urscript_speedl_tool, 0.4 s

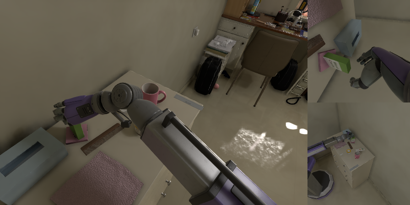R -221 459 393, -52 58 63, -76 4 -65, 55, tips 15 13 122, 21 83 123, 4 83 123, -13 83 119, -28 85 106. Camera 602, 6 70 71, 100 -9 0

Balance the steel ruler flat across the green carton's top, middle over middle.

speedl(in_tool([0.012, -0.207, -0.040, 0.35, 0.19, 0.51]), a=5)
rq_move(61)
set_thumb([0.000, -0.011, 0.000])
set_index([0.000, 0.009, -0.002])
set_middle([0.000, 0.011, 0.000])
set_ring([0.000, 0.008, 0.000])
set_little([0.000, 0.009, -0.003])
